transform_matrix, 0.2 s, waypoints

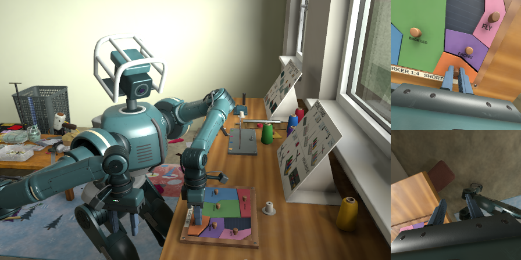R 300 -351 103, 0 1 -100, -95 -31 0, 46. L 398 -135 32, 6 -2 -100, 46 -89 4, 13. Base. Camera 855 -855 676, -50 78 -37, 85 53 -2
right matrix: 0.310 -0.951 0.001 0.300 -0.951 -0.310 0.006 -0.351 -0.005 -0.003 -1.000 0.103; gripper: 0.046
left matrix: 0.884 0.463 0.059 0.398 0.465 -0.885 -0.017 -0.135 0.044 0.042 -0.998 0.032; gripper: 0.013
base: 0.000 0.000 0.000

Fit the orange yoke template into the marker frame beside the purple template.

right matrix: 0.311 -0.951 0.003 0.300 -0.951 -0.311 0.007 -0.351 -0.006 -0.005 -1.000 0.103
left matrix: 0.885 0.465 0.016 0.399 0.465 -0.885 -0.007 -0.137 0.011 0.013 -1.000 0.029; gripper: 0.000
